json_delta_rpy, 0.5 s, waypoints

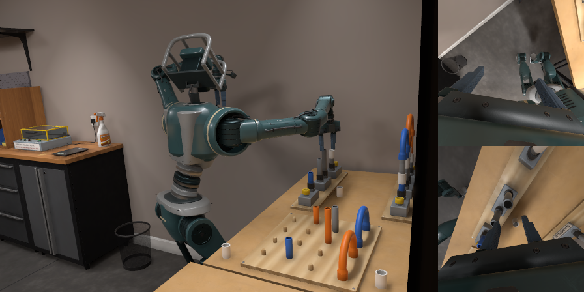R 604 -155 192, 1 -2 -100, 96 -29 1, 45. L 302 270 412, 0 -1 -100, -27 -96 1, 110. Base. Camera -625 -1344 585, 48 85 -21, 86 -50 -8

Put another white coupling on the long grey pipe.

{"right": {"position": {"x": -26.2, "y": -94.1, "z": -140.0}, "rotation": {"roll": 0.6, "pitch": 0.7, "yaw": 0.0}}, "left": {"position": {"x": 0.2, "y": -0.1, "z": -0.1}}, "base": {"forward": 0.1, "left": 0.1, "turn_left": 0.0}}
